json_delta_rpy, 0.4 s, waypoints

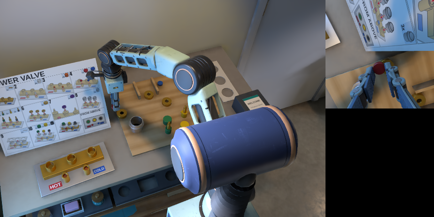R 575 189 116, 2 0 -100, 99 -10 2, 23. Base. Camera -262 390 1193, 55 -27 -79, -39 -92 5

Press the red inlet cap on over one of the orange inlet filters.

{"arm": {"position": {"x": -130.7, "y": 101.2, "z": 6.5}, "rotation": {"roll": 0.0, "pitch": 0.5, "yaw": 0.0}, "grip": 0.10}, "base": {"forward": -0.1, "left": 0.2, "turn_left": 0.0}}
